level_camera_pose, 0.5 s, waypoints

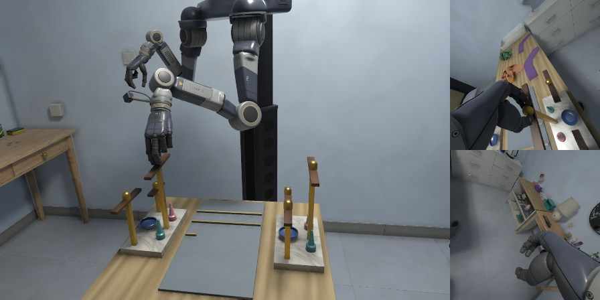R -419 212 1530, 0 100 0, -84 0 -54, 30, tips 15 24 125, 24 70 126, 7 69 125, -10 40 66, -21 39 59. L -219 340 891, 0 100 0, 1 0 100, 18, tips 15 -30 125, 24 -62 126, 7 -63 126, -10 -41 66, -21 -39 59. Base. Camera 605, -2 34 94, 100 5 0
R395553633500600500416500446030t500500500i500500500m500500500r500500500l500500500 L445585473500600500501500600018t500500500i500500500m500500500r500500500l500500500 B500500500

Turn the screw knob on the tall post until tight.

R395553633500600500416501446030l499500500 L445585473501600500558500581001t500487497i499507498m499506498r500500497l501500497
